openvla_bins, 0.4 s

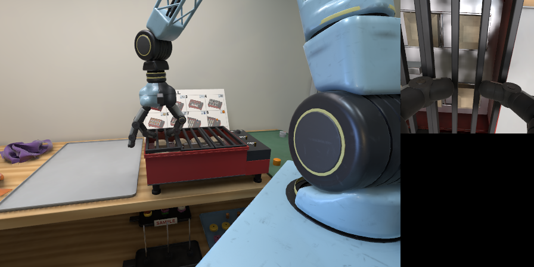R -129 9 704, 2 95 31, -98 9 -19, 30, tips 0 -28 159, 30 94 176, 0 25 161, -30 95 176. Base. Camera 372, 0 -95 -30

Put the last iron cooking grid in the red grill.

129 134 130 128 128 128 63 128 120 130 128 143 120 128 139 130 128 142 121 128 128 128
